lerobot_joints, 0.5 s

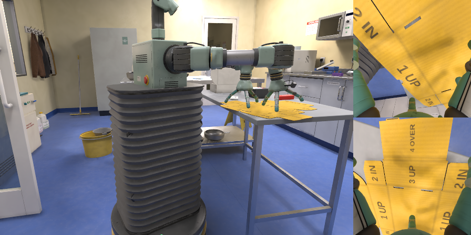R joints 92 43 -96 89 -134 103 48, 587 -299 838, 16 -15 -97, -82 53 -22, 142, tips 0 -109 127, 96 55 128, -96 55 128. L joints 89 -6 -92 67 -124 106 36, 517 -106 823, 0 0 -100, 100 -5 0, 142, tips 0 109 127, 93 -53 131, -96 -55 129. Torso joints 261. Base. Camera -436 -991 1071, 48 84 -25, 87 -49 -1
{"right_j1.pos": 91.9, "right_j2.pos": 42.5, "right_j3.pos": -95.7, "right_j4.pos": 88.9, "right_j5.pos": -133.9, "right_j6.pos": 103.0, "right_j7.pos": 48.1, "right_grip.pos": 100, "right_thumb_x.pos": 0.0, "right_thumb_y.pos": -109.1, "right_thumb_z.pos": 127.2, "right_index_x.pos": 95.8, "right_index_y.pos": 55.3, "right_index_z.pos": 128.5, "right_middle_x.pos": -95.7, "right_middle_y.pos": 55.3, "right_middle_z.pos": 128.5, "left_j1.pos": 88.6, "left_j2.pos": -5.6, "left_j3.pos": -92.3, "left_j4.pos": 66.9, "left_j5.pos": -124.2, "left_j6.pos": 106.0, "left_j7.pos": 36.2, "left_grip.pos": 100, "left_thumb_x.pos": 0.0, "left_thumb_y.pos": 109.1, "left_thumb_z.pos": 127.0, "left_index_x.pos": 92.6, "left_index_y.pos": -53.3, "left_index_z.pos": 130.9, "left_middle_x.pos": -95.8, "left_middle_y.pos": -55.3, "left_middle_z.pos": 128.7, "t1.pos": 260.8, "forward.pos": 0.0, "left.pos": 0.0, "turn_left.pos": 0.0}

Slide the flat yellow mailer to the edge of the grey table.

{"right_j1.pos": 88.9, "right_j2.pos": 42.1, "right_j3.pos": -95.5, "right_j4.pos": 88.4, "right_j5.pos": -134.9, "right_j6.pos": 100.5, "right_j7.pos": 49.8, "right_grip.pos": 100, "right_thumb_x.pos": 0.0, "right_thumb_y.pos": -109.3, "right_thumb_z.pos": 127.0, "right_index_x.pos": 96.0, "right_index_y.pos": 55.5, "right_index_z.pos": 128.2, "right_middle_x.pos": -96.0, "right_middle_y.pos": 55.5, "right_middle_z.pos": 128.2, "left_j1.pos": 86.2, "left_j2.pos": -5.5, "left_j3.pos": -93.2, "left_j4.pos": 66.5, "left_j5.pos": -125.1, "left_j6.pos": 103.8, "left_j7.pos": 36.9, "left_grip.pos": 100, "left_thumb_x.pos": 0.0, "left_thumb_y.pos": 108.9, "left_thumb_z.pos": 126.4, "left_index_x.pos": 96.6, "left_index_y.pos": -56.2, "left_index_z.pos": 127.9, "left_middle_x.pos": -95.3, "left_middle_y.pos": -54.7, "left_middle_z.pos": 128.0, "t1.pos": 260.9, "forward.pos": 0.0, "left.pos": 0.0, "turn_left.pos": 0.0}
